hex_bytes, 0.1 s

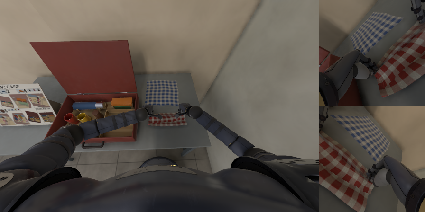R 162 712 381, 0 100 1, -24 -1 97, 0, tips 15 39 124, 25 49 125, 6 48 124, -9 41 57, -21 40 52. L -66 712 367, 0 100 0, -17 0 -98, 0, tips 16 -41 125, 25 -50 126, 6 -47 125, -10 -40 60, -21 -40 55. Base. Head -3 58. Camera 727, 0 85 53, 100 0 0

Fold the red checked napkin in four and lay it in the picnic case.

8037F57C0800800800FFF8008008008008008008008008008008008008008008008008007CD800800800FFF8008008008008008008008008008008008007FB7F27F0800800800800800
